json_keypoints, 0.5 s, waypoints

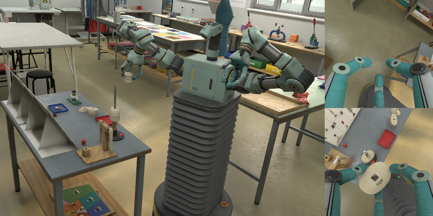R 363 -325 387, -3 -42 -91, -95 30 -11, 51, tips 0 -35 147, 28 16 147, -30 17 146. L 430 269 499, 64 -6 -77, 52 -70 49, 32, tips 0 24 146, 21 -12 146, -21 -12 146. Base. Camera 1643 709 882, -78 -49 -38, -56 83 8
{"right": {"points": [365.9, -274.3, 496.1, 396.2, -335.3, 391.1, 328.9, -314.1, 383.4], "thumb": [0.0, -34.5, 146.5], "index": [27.9, 15.6, 146.7], "middle": [-29.6, 16.5, 146.1]}, "left": {"points": [352.9, 276.3, 591.2, 443.4, 251.1, 512.2, 416.2, 287.4, 486.6], "thumb": [0.0, 24.1, 146.3], "index": [21.1, -11.7, 146.5], "middle": [-20.9, -11.8, 146.4]}, "base": [0.0, 0.0, 0.000]}

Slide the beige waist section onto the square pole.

{"right": {"points": [402.8, -328.8, 464.2, 425.6, -387.1, 358.1, 372.8, -369.7, 352.0], "thumb": [0.0, -27.5, 145.1], "index": [22.9, 10.5, 145.2], "middle": [-23.3, 11.0, 144.1]}, "left": {"points": [353.3, 276.0, 591.2, 443.8, 250.8, 512.2, 416.5, 287.3, 486.5], "thumb": [0.0, 24.6, 146.4], "index": [20.9, -11.1, 146.8], "middle": [-20.2, -11.4, 146.6]}, "base": [-0.1, -0.1, 0.000]}
